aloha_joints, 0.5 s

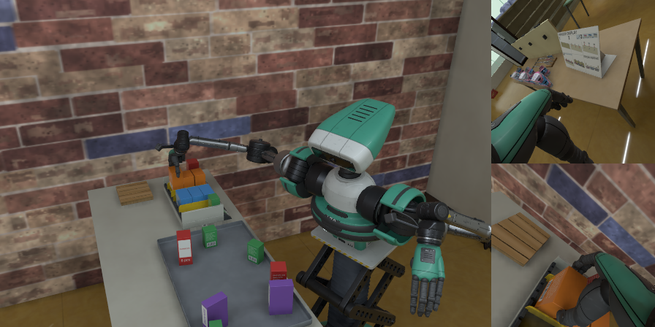R joints 128 108 -101 79 41 -94 73, 250 -799 977, 0 -1 -100, -31 -95 1, 66, tips 15 5 125, 24 86 126, 6 86 125, -10 42 56, -22 42 51. L joints 108 117 -59 144 88 -95 53, 299 402 1086, -1 1 -100, -87 -50 0, 96, tips 15 12 123, 21 -106 124, 4 -106 125, -13 -107 122, -28 -104 102. Torso joints 215. Base. Camera 1226 781 1914, -60 -67 -44, -75 67 0
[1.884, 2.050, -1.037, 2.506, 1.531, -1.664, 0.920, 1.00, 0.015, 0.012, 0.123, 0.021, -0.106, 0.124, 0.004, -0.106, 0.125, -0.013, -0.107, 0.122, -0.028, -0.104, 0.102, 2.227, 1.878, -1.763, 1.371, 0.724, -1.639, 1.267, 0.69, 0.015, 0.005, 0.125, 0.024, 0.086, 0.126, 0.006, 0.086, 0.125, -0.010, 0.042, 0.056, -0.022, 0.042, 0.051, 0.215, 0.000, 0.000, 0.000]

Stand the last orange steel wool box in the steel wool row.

[1.884, 2.047, -1.036, 2.506, 1.530, -1.666, 0.922, 1.00, 0.015, 0.012, 0.123, 0.021, -0.106, 0.124, 0.004, -0.106, 0.125, -0.013, -0.107, 0.122, -0.028, -0.104, 0.102, 2.212, 1.904, -1.848, 1.382, 0.747, -1.561, 1.331, 0.53, 0.016, 0.023, 0.124, 0.023, 0.079, 0.125, 0.006, 0.076, 0.123, -0.010, 0.043, 0.056, -0.021, 0.041, 0.051, 0.215, 0.000, 0.000, 0.000]
